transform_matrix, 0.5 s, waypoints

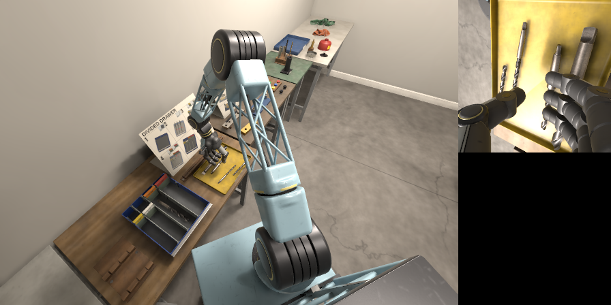R 642 -11 73, -29 -24 -93, 69 61 -38, 27, tips 0 -26 176, 30 24 178, 0 24 178, -30 24 178. Camera 12 176 941, 59 -23 -78, -36 -93 0
matrix: -0.660 0.695 -0.286 0.642 0.751 0.613 -0.245 -0.011 0.006 -0.377 -0.926 0.073; gripper: 0.027; thumb: 0.000 -0.026 0.176; index: 0.030 0.024 0.178; middle: 0.000 0.024 0.178; ring: -0.030 0.024 0.178

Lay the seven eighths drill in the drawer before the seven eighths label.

matrix: -0.619 0.730 -0.290 0.647 0.785 0.576 -0.228 -0.008 0.000 -0.369 -0.929 0.045; middle: 0.000 0.024 0.179
